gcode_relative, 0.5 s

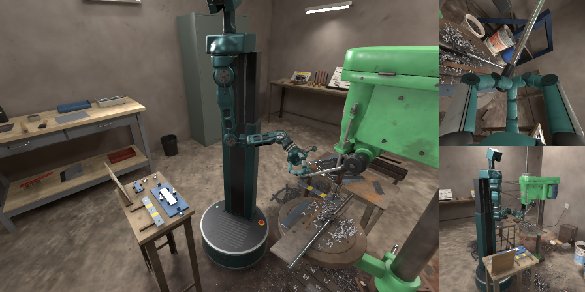R 162 425 948, 88 43 -20, 47 -74 48, 0, tips 0 -8 134, 7 4 139, -6 4 137. Base. Camera 981 446 1503, -77 -43 -47, -46 88 -4

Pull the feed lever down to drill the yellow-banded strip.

G91 G1 X1.0 Y2.1 Z-3.3
M100 (thumb) 0.0 2.0 -0.2
